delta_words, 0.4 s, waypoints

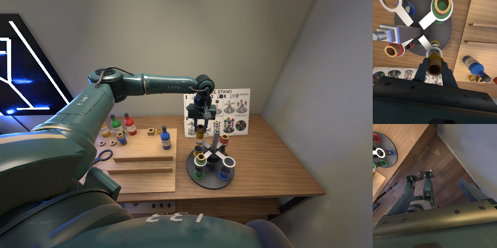R 381 137 19, 0 100 0, 87 0 -50, 110. L 65 388 426, 1 100 -1, -99 1 13, 31. Base. Head 30 40. Camera 597, 0 64 77, 100 0 0

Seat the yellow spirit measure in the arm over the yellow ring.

R right 0 L right 1 down 15 cw 1 close 5 B500500500 E495498
